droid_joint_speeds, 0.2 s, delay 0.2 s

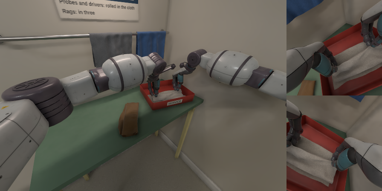R joints 119 63 -77 83 79 -69 20, 851 -469 52, -17 4 -98, 98 4 -17, 0, tips 22 53 151, 30 67 153, 6 66 153. L joints 125 -1 -86 71 62 -80 78, 830 -284 50, -16 -13 -98, -99 -4 17, 0, tips 22 -49 151, 30 -67 153, 6 -68 153. Torso joints 269. Base. Head -17 33. Camera 266 -26 438, 80 -25 -54, -29 -96 0

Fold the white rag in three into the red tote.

[0.00, 0.00, 0.00, 0.00, 0.00, 0.00, 0.00, 0.71, -0.001, -0.087, 0.005, 0.001, 0.059, 0.001, 0.000, 0.049, 0.001, 0.00, 0.00, 0.00, 0.00, 0.00, 0.00, 0.00, 0.68, -0.001, 0.077, 0.001, 0.000, -0.070, 0.000, 0.000, -0.054, 0.001, 0.000, 0.000, 0.000, 0.00, 0.00, 0.00]
